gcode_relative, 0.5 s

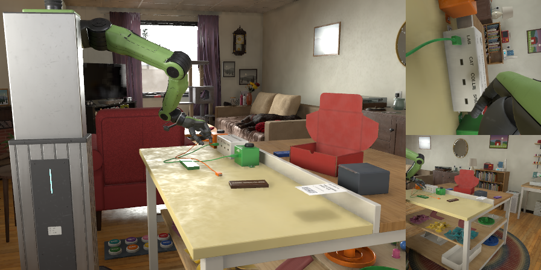R 114 -601 82, -59 -42 -69, 49 -86 10, 19, tips 15 23 124, 15 71 125, 7 43 75, -10 40 66. Base. Camera -1499 -369 387, 98 -13 -17, -14 -99 -1

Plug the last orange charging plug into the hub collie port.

G91 G1 X-22.4 Y2.4 Z-0.8 A-2.3 B-1.1 C-5.2 S18.7
